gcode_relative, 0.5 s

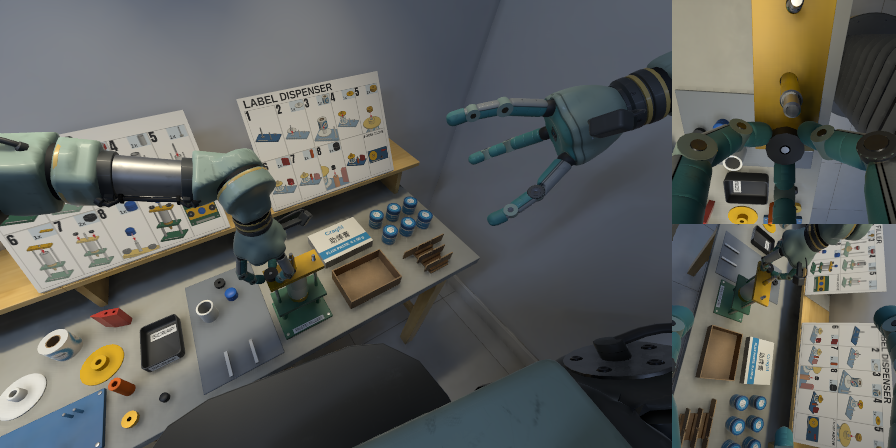R 338 -330 1272, 38 71 -60, 90 -15 40, 142, tips 0 -82 147, 71 41 147, -71 41 147. L 432 -5 1020, 0 0 -100, -74 -67 0, 25, tips 0 21 145, 16 -10 145, -19 -10 145. Base. Camera 100 -30 1498, 64 -23 -73, -34 -94 0

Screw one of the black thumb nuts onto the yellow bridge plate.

T2 G91 G1 X0.3 Y0.2 Z-0.2 A0.0 B0.1 C-30.6 S10.9
T2 M100 (thumb) 0.0 7.9 2.9
T2 M100 (index) 10.1 -6.4 5.4
T2 M100 (middle) -11.0 -5.9 5.5
